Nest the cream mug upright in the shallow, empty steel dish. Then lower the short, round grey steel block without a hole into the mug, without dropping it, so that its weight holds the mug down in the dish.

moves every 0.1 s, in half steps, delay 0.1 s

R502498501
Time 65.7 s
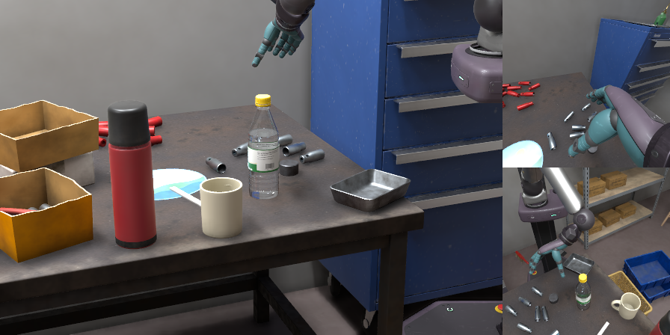C520 R508603737454585524535493593096t515488623i521606624m504606625r487607622l472604602e590512728

R497498495
R487500483500498500500
R476502463501492502500
R466502447501486504500
R458502434500476506500
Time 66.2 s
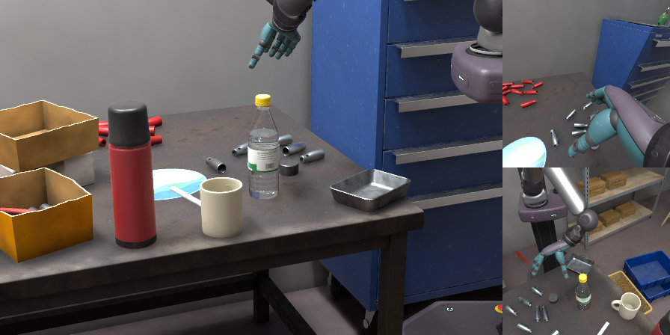C520 R504604732452585523532493594096t515488623i521606624m504606625r487607622l472604602e588514726

R456502425501468510500
R456502418499460511500
R457502414499458513500
R460502411499456513500
R464504410499456513500
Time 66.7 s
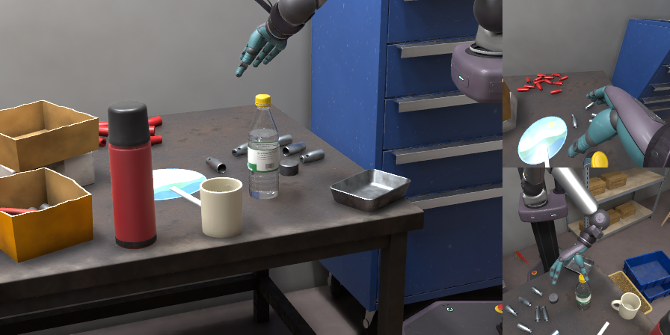C520 R494604714442581508506494600096t515488623i521606624m504606625r487607622l472604602e586517721

R470504407497456511500
R474504408497456511500
R480502406495456512500
R486502405494456510500
R493502403492456510500
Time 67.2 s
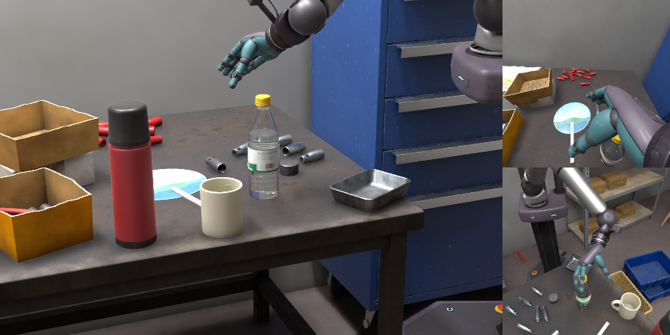C520 R487605692437576486474495596096t515488623i521606624m504606625r487607622l472604602e586518717

R500502403492456510500e509500479
R506508405492456510500
R509516409492456508500
R509534415492456508500
R504554429489456507500
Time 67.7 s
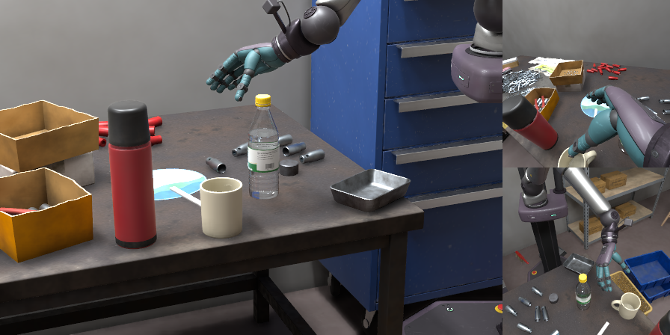C520 R487608671440570462444497583096t515488623i521606624m504606625r487607622l472604602e587519713

R502576446489456507500
R499592463489456505500
R499602480491462504500
R497604490492472502500
R498596494494482502500
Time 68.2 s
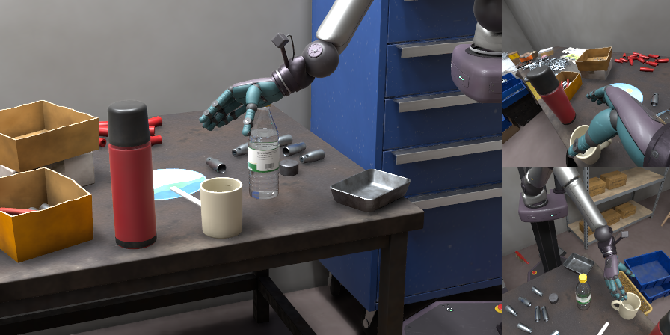C520 R487627661452565442423500563096t515488623i521606624m504606625r487607622l472604602e579529712

R497578497
R499554498
hold
hold
R501500504
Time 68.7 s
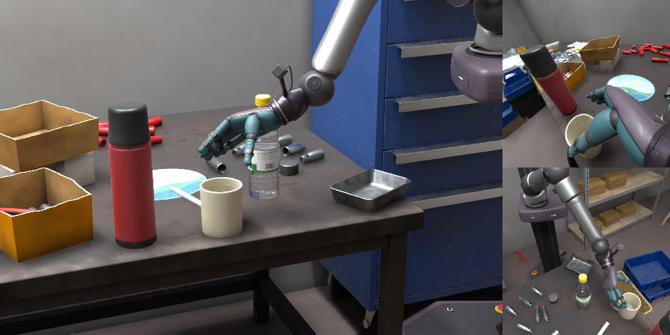C520 R486638660454564439420500560096t515488623i521606624m504606625r487607622l472604602e573537712

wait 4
R503496503
hold
R503496503
R503496503
hold
hold
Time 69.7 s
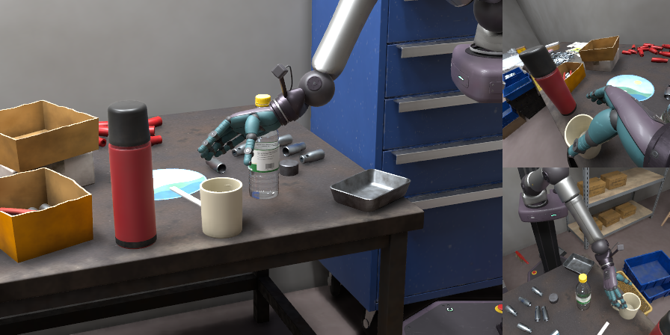C520 R486638661454564439420500560096t515488623i521606624m504606625r487607622l472604602e573537713

hold
R501512498
R498528492
R495550483
R492562477
R494568477
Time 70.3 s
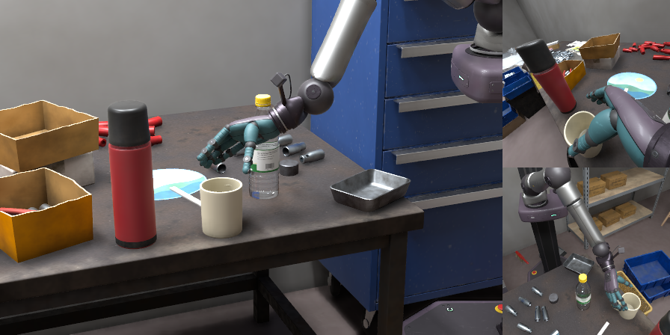C520 R485647657454564439420500560096t515488623i521606624m504606625r487607622l472604602e571544710

R495564481t500501500r500498500l500499501
R496552485t500506502i500497501m500498500
R497540488t501500500i500499500m500499500
R498524492t500499500i500499500m500499500
Rt500498500m500499500
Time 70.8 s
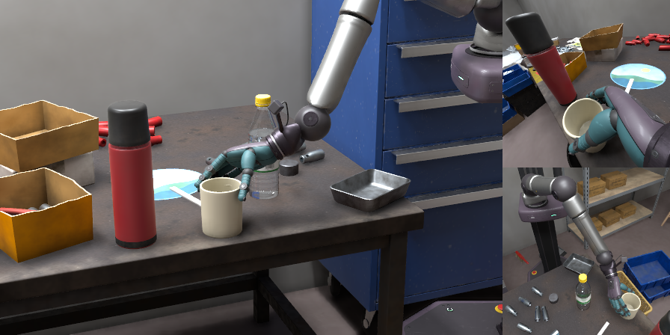C520 R484656654454564439420500560096t515490624i521604625m504605625r488605622l472603603e568554707

hold
Rt500504501i500494501m500495500r500495500l500501499
Rt500508501i500492501m500495500
Rt500508501i500493501m500495500r500495500
Ri500499500m500495500r500495500
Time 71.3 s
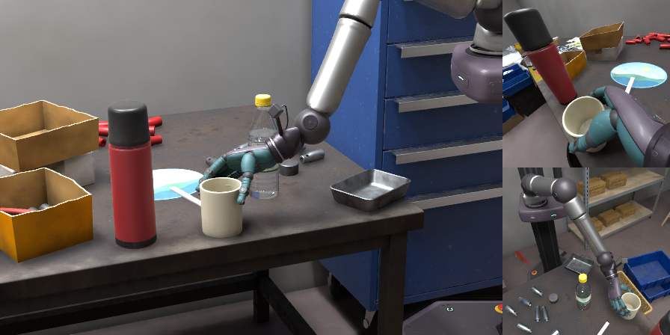C520 R484657654454564439420500560088t515496624i521597625m504600625r488600622l472604602e568555707

Rt500499500i500501500m500495500r500495500
Rm500495500r500495500
Rm500495500r500495500
Rt500510501i500495501m500498500r500497500
Rt500521501i500490501m500496500l500500501
Rt500529501i500486502m500494500r500497500
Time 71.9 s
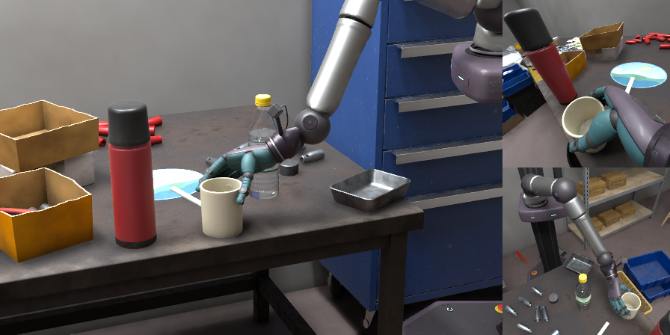C520 R484657654454564439420500560084t515497625i521597626m504595625r488593622l472604602e568555707

Rt500525501m500492500r500495500l500499501
Rt501525500i499486501m500490500
hold
Rr500495500
hold
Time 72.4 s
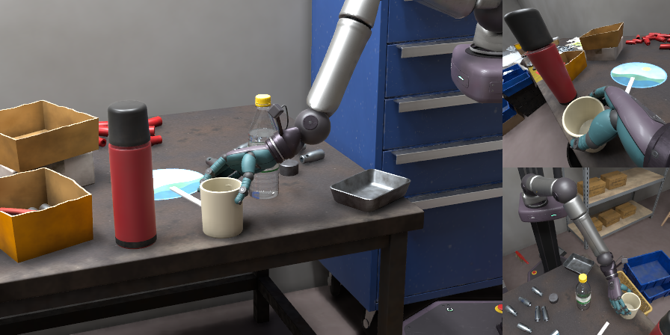C520 R484657654454564439420500560080t516499625i520594626m504594625r487592621l472604603e568555707

hold
R503484503
R503468503t499526500i500488501r501495500
R503444503
R509428504
R530418511500498500500
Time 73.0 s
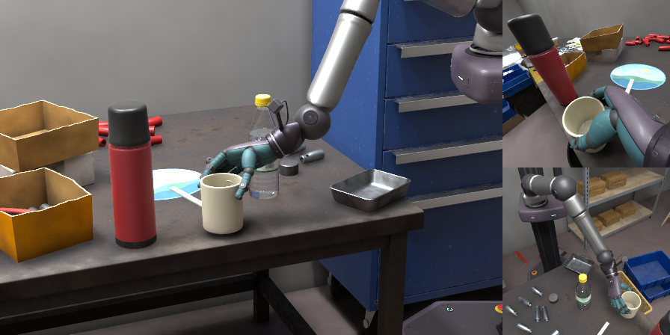C520 R484652654454564439420500561080t516499625i520594626m504594625r488592621l472603603e570549708

R557422520500496500500
R587442531500492500500
R605468539500490500500
R615488545500488500500
R618494548500486500500
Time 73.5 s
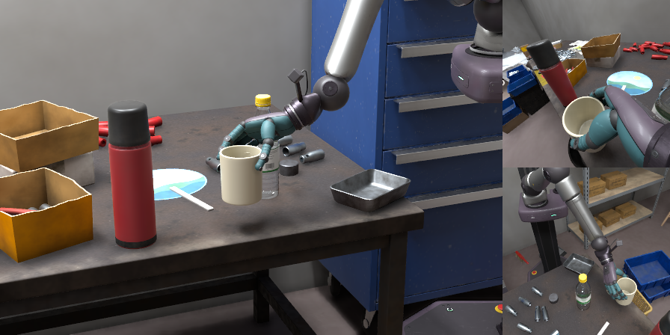C520 R499640659456564437418500557080t516499625i520594626m504594625r488592621l472603603e575533714

R616496550500486500500
R617496554500486500500
R615498555500486500500
R614498557500484500500
R611498562500484500500
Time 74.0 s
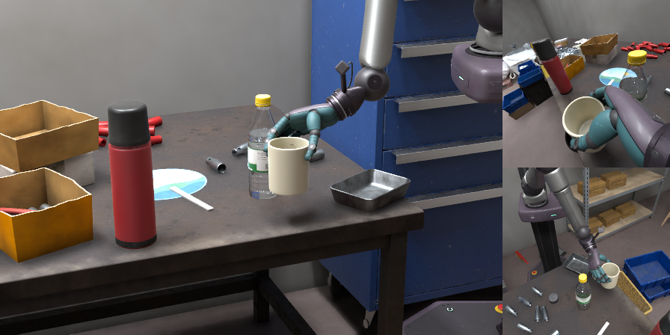C520 R524639670463565433413500549080t516499625i520594626m504594625r488592621l472603603e578526722

R610496564498486501500
R608498567498486499500t498526500i501488501
R606498567499486498500
R605498570500486500500
R603496572500488500500
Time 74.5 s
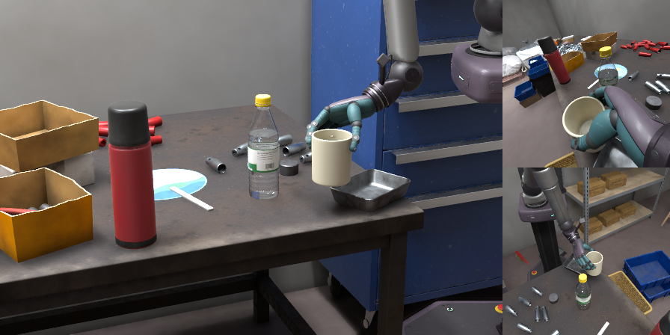C520 R548639683470564430408500539080t514499624i521594626m504594625r488592621l472603603e577524729

R595498570500490500500
R584500561498492499500
R561512544t500526500r500494501
R541522529
R521520515500498500500
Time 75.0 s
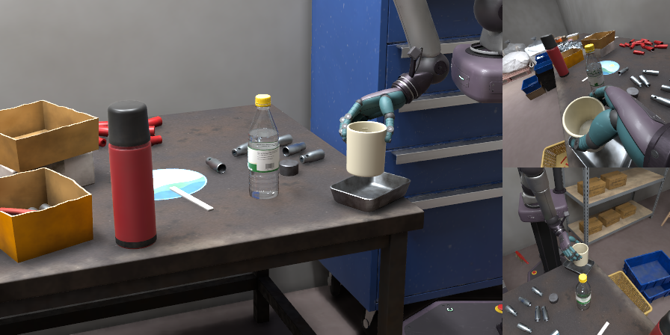C520 R565640695475564428406500533080t514499624i521594626m504594625r488592622l472603603e572531734

hold
R503502503t501526500r500496500l499500500
hold
hold
hold
hold
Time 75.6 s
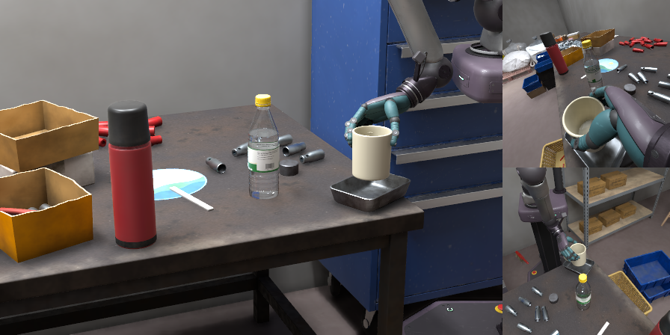C520 R567642696475564427405500533080t515499624i521594626m504594625r487592622l471603603e570533734

hold
R502500501
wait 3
R502510501
R502524501e484534486
R502540501
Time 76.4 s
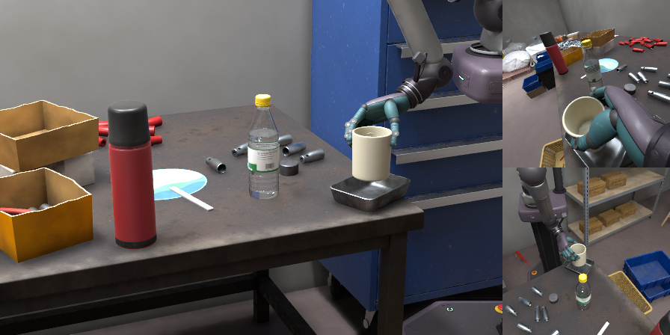C520 R567644696475564427406500533080t515499624i521594626m504594625r487592622l471603603e569536733

R504548501
R504546501
R504540501
R502530501
R502522501
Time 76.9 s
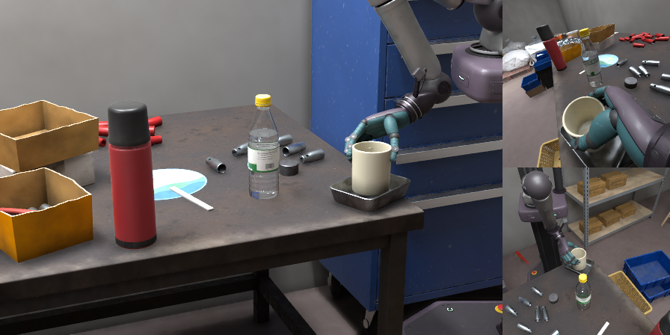C520 R567654696475564427405500533080t515499624i521594626m504594625r487592622l471603603e564548731

R502512501
R502506501t500519501i500491501m501494500l501501500
Rt500507501i500497501m500498500r500499500l500501500
Rt500499500i500501500m500501500r500501500
Rt500497500i500503500m500503500r500503500l499502499
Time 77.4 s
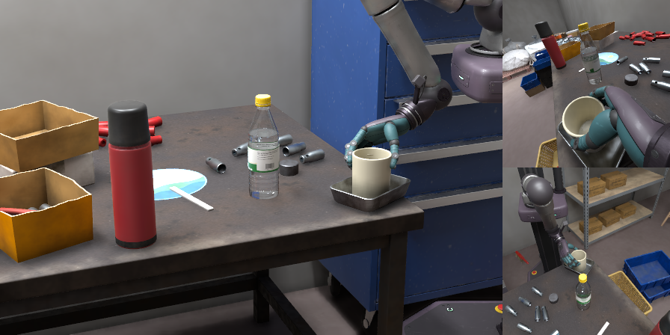C520 R567656696475564427405500533083t516497624i521596626m504595625r487593622l472603603e563551730

Rt499496500i500504500m500505500r500505500
Rt499493499i500508499m500509500r500509500l500502499
Rt499493499m500507500r500508500
Rt500496499i500503500m500504500r500506500
Rt501500500l500499501
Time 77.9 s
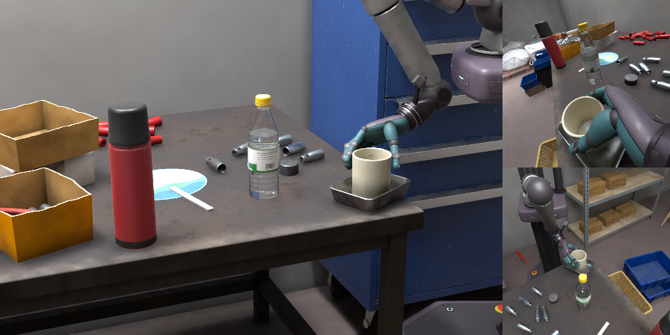C520 R567656696475564427405500533096t515489623i521604625m504604625r487602622l472605602e563551730

Rl500498501
hold
hold
R503484505t500499500i500502499m500501500r500501500l500501500
R505468511
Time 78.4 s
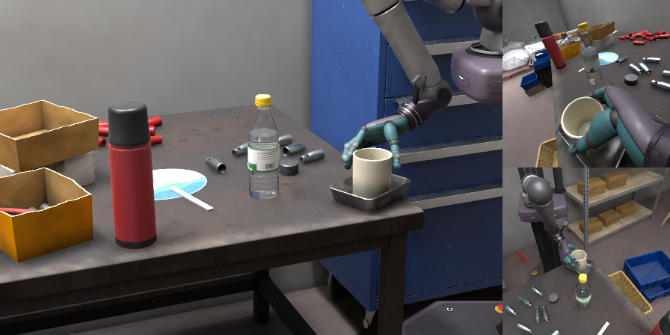C520 R567655696475564427405500533096t515488623i521602625m504605626r487605622l472604602e563550731

R507446519r500501500
R505434526502500501500t500501500
R488426540509494502500i500504499
R472430551517486502500t500504501i500498500m500495500r500495500l500495503
R455452557523478502500t500514501i500491500m500489500r500489500l500490505
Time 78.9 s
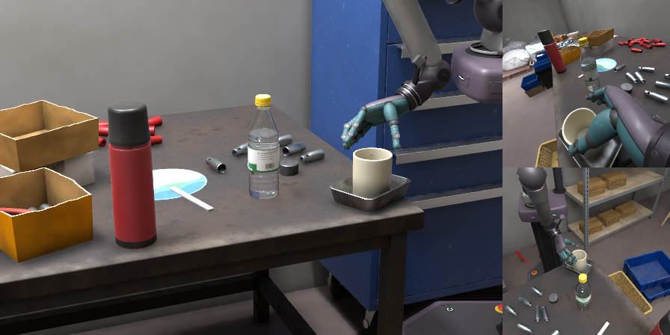C520 R565641703478568430404498528095t515491624i521599626m504602625r487602622l472599605e572530736

R444478556530474503500m500489500r500489500
R437498553532472504500t500506500i500494499m500490500r500496500
R434506550534470504500t500503500i500500499m500495500r500496500
R436506550534470504500t500502500i500502500m500500499r500496500
R436506550534470504500t500508500i500499500m500501500e523478502
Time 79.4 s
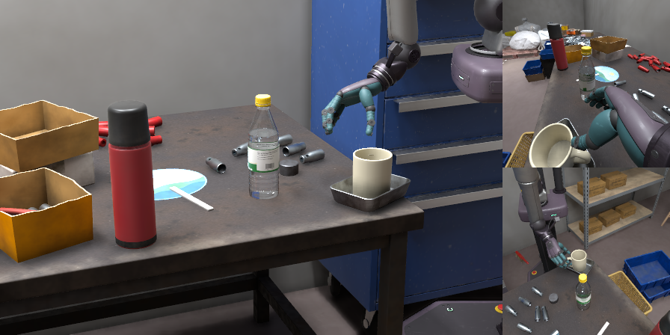C520 R552642715490583445400492505074t516503625i521593626m504592625r487591622l472593608e583516741

R439506551532470504500t499501500m500499500e515486500
R436508550533470506500t500504500m500497500e509494502
R438508549533470506500t500497500m500498500e503498505
R438508547533468506500e500502506
R440508547530468505500e493506506
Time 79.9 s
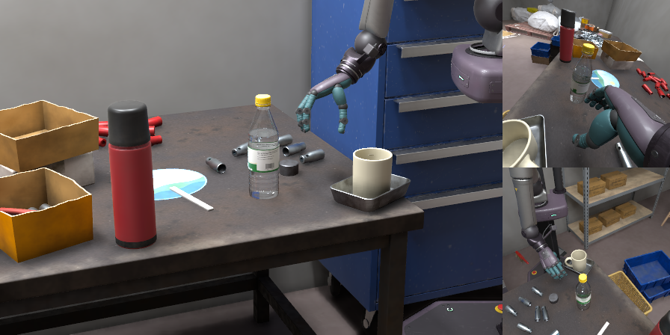C520 R539644726498594465402490480071t515504625i521591626m504590625r487591622l472593608e585515742

R440508547530468505500
R440508547530470505500
R440510547530470505500
R443518544531468507500
R450532538530468505500
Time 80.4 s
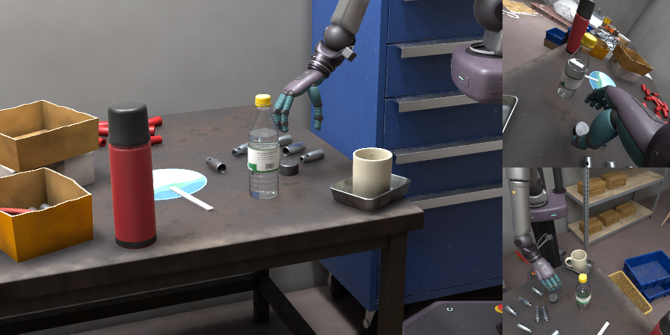C520 R527647735501599484409494458072t515504625i521591626m504590625r487591622l472593608e582517743

R464550528528470505500
R477564516522474505500
R490568509516484504500
R497562503509492502500
R502540499
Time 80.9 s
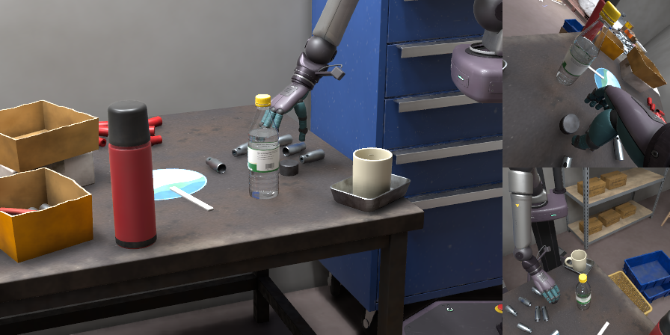C520 R522659740500600500417500444072t515504625i521591626m504590625r487591622l472593608e574527741

hold
R502504501
R502500501
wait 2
R502514501499500502500
R502528501497500505500
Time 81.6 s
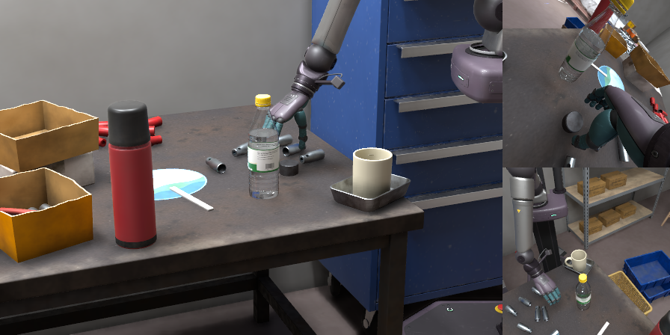C520 R522662740500600500418500443072t515504625i521591626m504590625r487591622l472593608e572530741

R504542501495500505500
R504546501495500505500t500504500i500497500m500495500r500496500l500495501
R504542501497500505500
R503534503t500504500i500497500m500495500r500495500l500495501
R502520501t500504500i500497500
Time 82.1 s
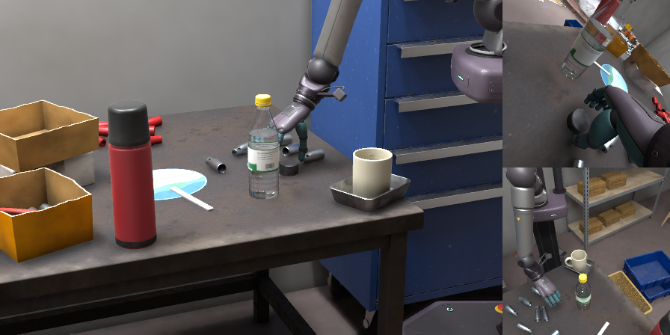C520 R522671740497600498418496443065t515507625i521588626m504586625r487587622l472588609e568538743

Ri500497500r500498500
Ri500497500
Rt500503500i500499500m500498500r500495500l500496500
Rt500504500i500497500m500495500
Rt500504500i500496500m500495500r500495500l500496500
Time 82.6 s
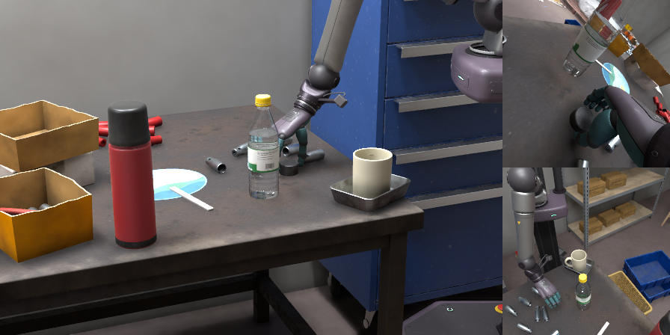C520 R522673740496600498418496443058t515511625i521585626m504583625r487582622l472584610e567539743

Rt500504500m500495500r500495500l500496500
Rt500504500i500496500m500495500r500495500
Rt500504500i500495500m500495500r500495500l500496500
Rt500504500i500495500m500495500r500494500l500497500
Rt500499500i500494500m500495500r500494500l500496500
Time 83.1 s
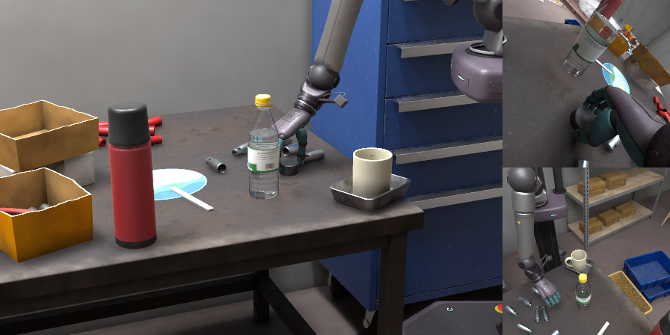C520 R522673740496600498418496443046t515516625i521578626m504575625r487575622l473578610e567539743

Ri500494500m500500499r500494500l500497500
Rt500505499i500497499m500499499r500498500l500495500
Rt500514498i500496499m500499499
Rt501520496i500494498m500496499
Rt501518497i500492498
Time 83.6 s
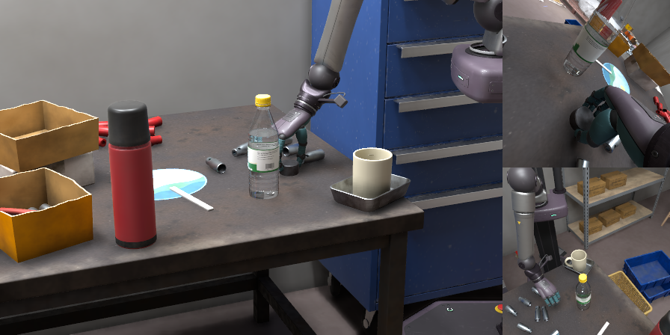C520 R522673740496600498418496443043t515517624i521576625m504574625r487569622l473572610e567539743

Ri500490498m500494499r500499500l500499500
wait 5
R502496499
hold
hold
R502482499499500498500
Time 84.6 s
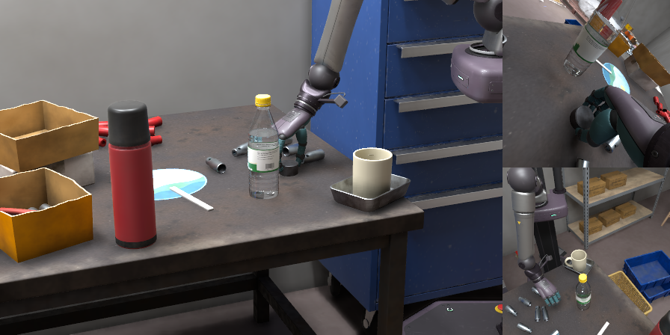C520 R522673740496600498418496443041t515518624i522576625m504574625r487569622l473571610e567539743

R500464500503500495500
R500438500506500492500e529446486
R501418498509500487500e542430479
R508408490513500480500e553422464
R514408482519500470500e558428437
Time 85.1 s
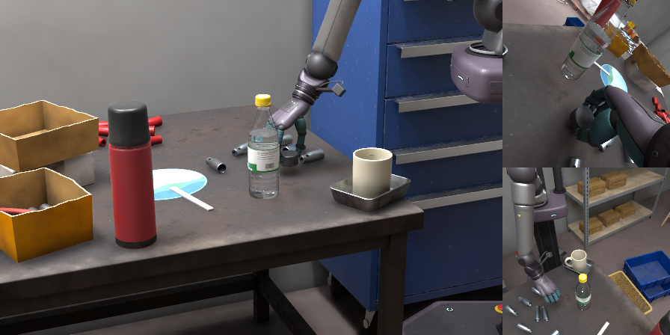C520 R523663739502600501418502443041t515518624i522576625m504574625r487569622l473571610e574528739

R523418469526500464500
R533432458530500463500
R544452447529500461500
R550466439529500461500t502516497i498490498
R553474435529500459500
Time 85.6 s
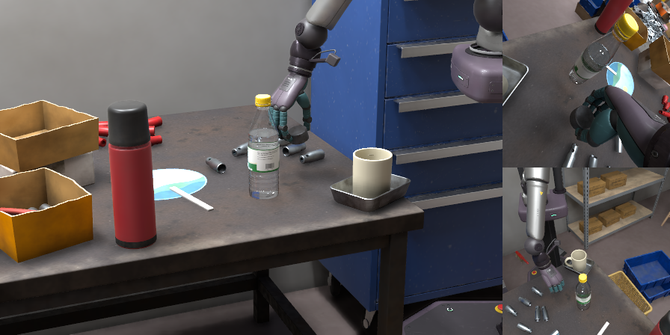C520 R531648730530593520424536446041t515519624i521576625m504574625r487569622l473571610e585521715

R553478433529500459500
R550480429531500461500
R547480428531502461500
R544482424529502461500
R542482425529500461500
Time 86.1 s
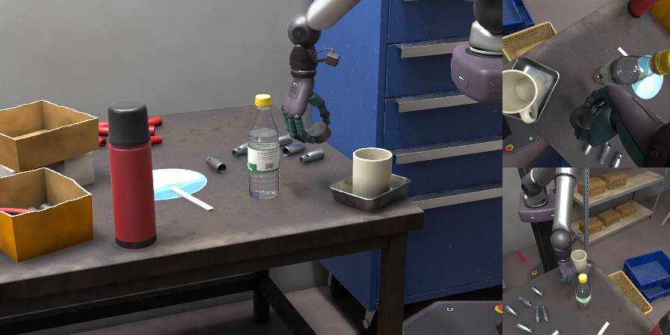C520 R541643717553576537437565456041t516519624i520577625m503574625r487569622l473571610e593529691

R540482423529500461500e519568429
R538482422529500459500e518582427
R535484421527500460500t500515498i500489499m501493498e516598428
R535484419527500462500e516600436
R535484419524500465500e511586454
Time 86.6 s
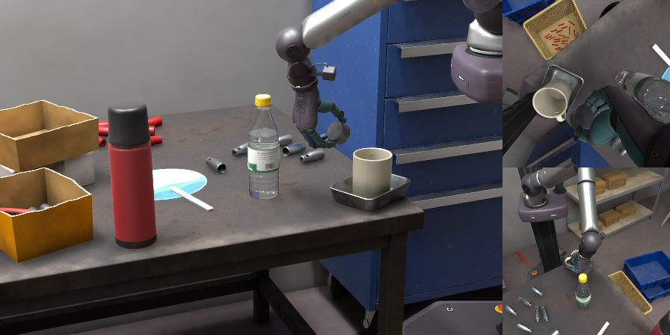C520 R549639700571549550460587472041t516519624i521577625m503574625r487569622l473571610e597546675

R536486423520500472500e505560472
R533500446511500480500e504540483
R530514472e505524488
R521516493
hold
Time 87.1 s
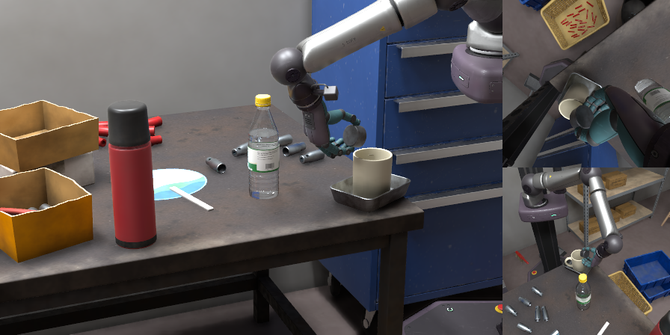C520 R555638688578531555475595482041t516519625i521577626m504574625r487569622l473571610e599555671

R505502503500502500500
R502498501
Rt499514497
hold
R505502503t499511498i499491499m501494499
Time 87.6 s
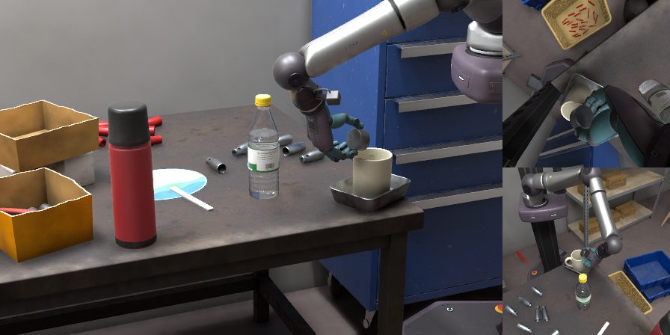C520 R556639688578531554475595482041t516519625i521577626m504574625r487569622l473571610e599555671

R510508506t499509498i499492499m501495498
R510514506t499507499i499493499m501495499
R508518506t499506499i499494499m501496499
R505518505t500505499
R503516503m500496499
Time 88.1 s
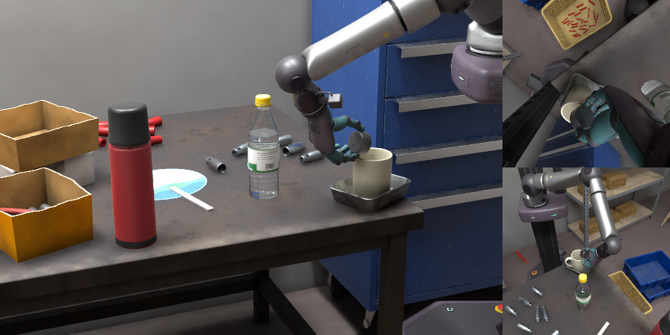C520 R557642688578531554475595482042t515518624i520577626m504575625r487569622l473571610e599557670

R502514501t500505499i500495499
R502512501
R502510501t500504500
R501510502t501505500i500496500
R500512500m500498500
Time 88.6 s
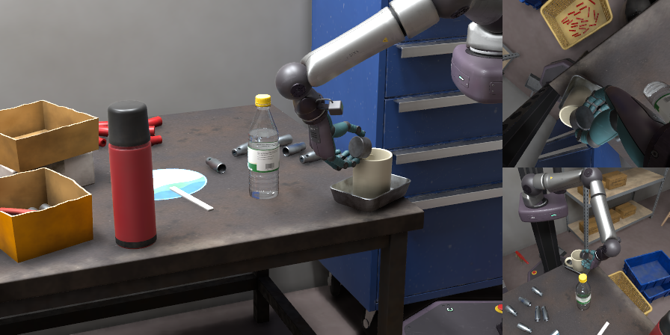C520 R558645688578531554475595482043t514515624i521575625m504572625r487569622l473571610e598558670

R500512500i500499500
R502510501497500503500i500499500m500501500
R505508503494500508500t501511499m500501500
R507504504488500518500
R510502506487500520500
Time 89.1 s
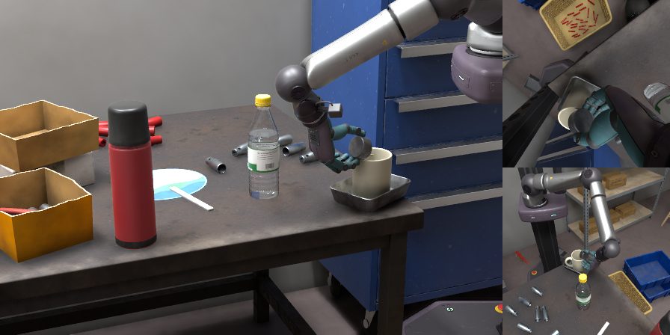C520 R558647688577535553471594480048t514509625i521572625m504572625r487569622l473571610e599557670

R508502506489500515500
hold
hold
hold
R502498501
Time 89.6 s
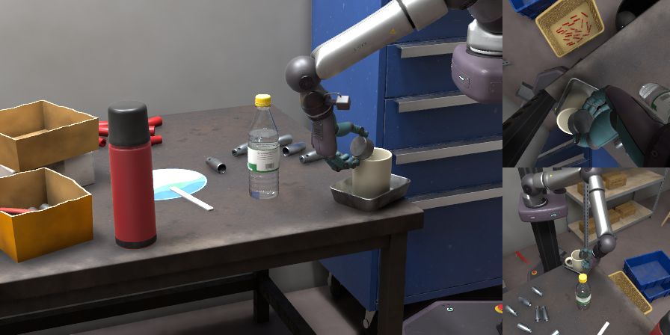C520 R558647689575542551465591476049t514508625i521572625m504572625r487569622l473571610e602553669

hold
hold
hold
hold
hold
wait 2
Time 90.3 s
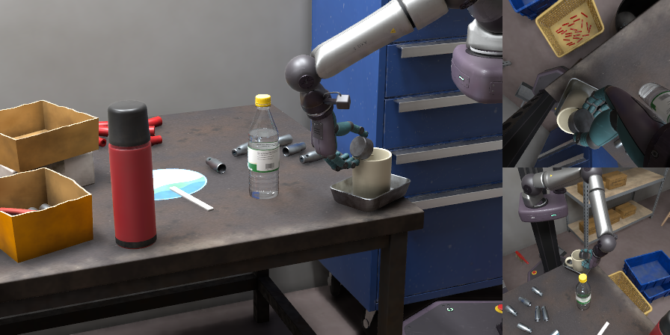C520 R558646689575543551465591476048t515510625i521573625m504573625r487569622l473571610e602553669

R505504503495500505500
R507508504491500513500t501517499i500497500m500498500
R512506507483500523500t501521498i500495499m500497500
R515504511477500531500
R518504512474500536500m500499500
R518504512475500538500
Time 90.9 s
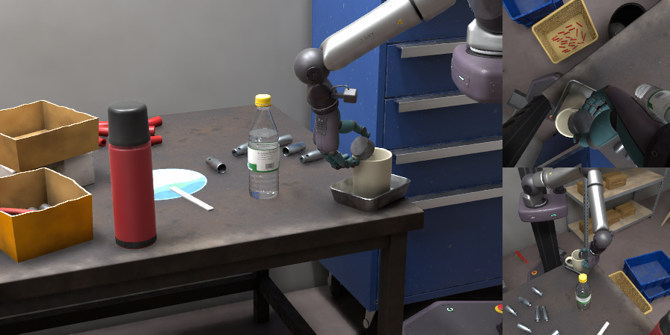C520 R559647689566560545451580465048t514508625i521571625m504571624r487569622l473571610e609544669

R518506512477500537500
R518506512476500535500t502522498
R518506512477500533500i500497500
R518506512479500530500
R517508510479500530500
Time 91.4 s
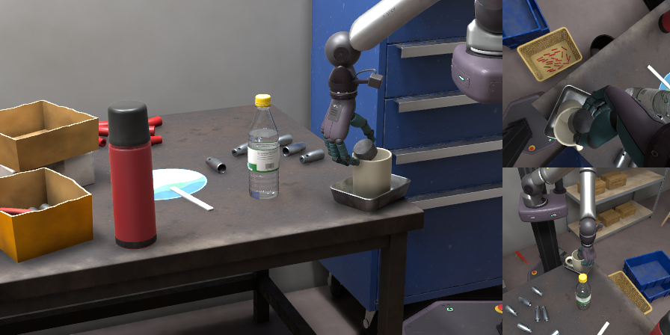C520 R561648690549581533434559454048t514509625i521573625m504572625r487569622l473571610e617531673

R517508510479500530500i500495499
R515508511479500530500i500493499m500497499
R515508511478500528500m500496499
R515508511478500528500t502518498
R516510512480500528500
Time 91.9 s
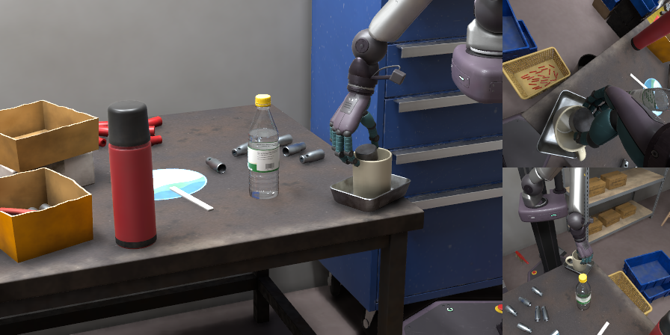C520 R562649691529594519423534446047t514512625i521575625m504573625r487569622l473571610e615519684

R516512512481500530500i499491499
R513512511481500530500
R508512508487500522500
R502514506
R501522504t501517498
